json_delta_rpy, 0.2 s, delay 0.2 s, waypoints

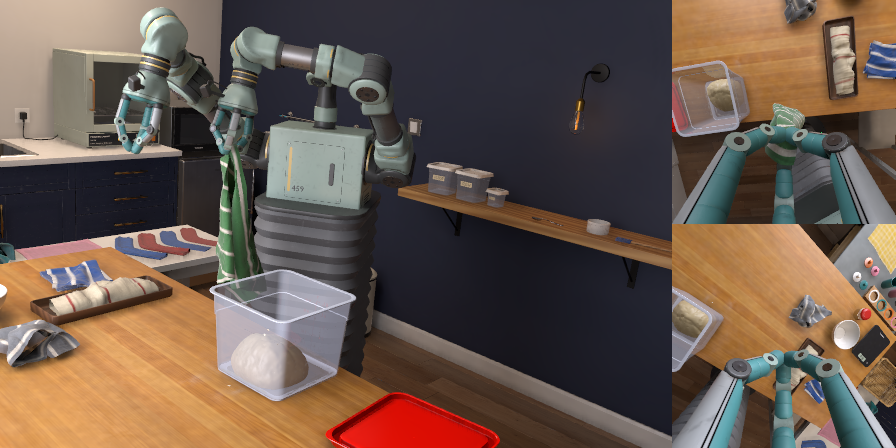R 662 -238 1347, 24 -13 -96, -35 -94 4, 0, tips 0 -8 147, 6 4 146, -7 3 147. L 446 -124 1325, 21 -11 -97, -13 -99 9, 0, tips 0 8 144, 6 0 143, -8 -4 144. Base. Camera 1904 463 1579, -95 -21 -25, -23 97 9

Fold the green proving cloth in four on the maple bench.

{"right": {"position": {"x": -9.0, "y": 3.6, "z": 9.2}, "rotation": {"roll": 0.2, "pitch": 0.4, "yaw": 0.0}, "thumb": {"thumb_x": 0.0, "thumb_y": 4.1, "thumb_z": -2.0}, "index": {"index_x": -3.4, "index_y": -2.1, "index_z": -2.3}, "middle": {"middle_x": 4.8, "middle_y": -3.0, "middle_z": -2.9}}, "left": {"position": {"x": -11.0, "y": 3.6, "z": 5.1}, "rotation": {"roll": 0.0, "pitch": -0.3, "yaw": 0.0}, "thumb": {"thumb_x": 0.0, "thumb_y": -7.6, "thumb_z": -4.1}, "index": {"index_x": -11.0, "index_y": 3.2, "index_z": -6.3}, "middle": {"middle_x": 11.6, "middle_y": 5.6, "middle_z": -6.6}}, "base": {"forward": 6.2, "left": -5.1, "turn_left": 0.2}}
